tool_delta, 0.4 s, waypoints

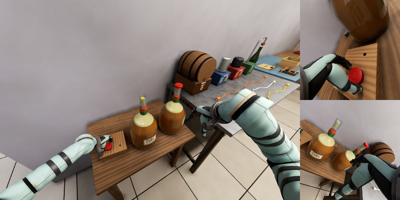R 197 345 276, 0 100 0, -17 0 99, 81, tips 13 -10 103, 18 89 104, 3 90 105. L -260 670 357, 0 100 0, -32 0 -95, 58, tips 12 -4 105, 18 -75 105, 3 -74 105. Base. Camera 1386, 1 63 78, 100 -2 0

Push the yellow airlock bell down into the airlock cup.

R500500500500500500500 L527477351500500500501t500500500i500500500m500500500 B500500500
